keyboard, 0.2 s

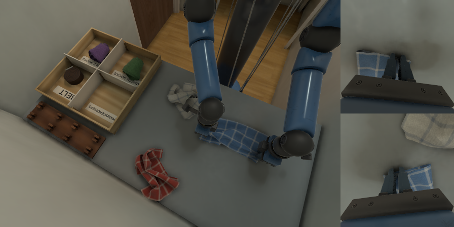R 106 715 209, 0 100 -1, 41 1 91, 13. L 337 717 103, 0 100 0, -45 0 -89, 13. Base. Camera 731, -4 93 37, 100 4 0

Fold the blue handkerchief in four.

-
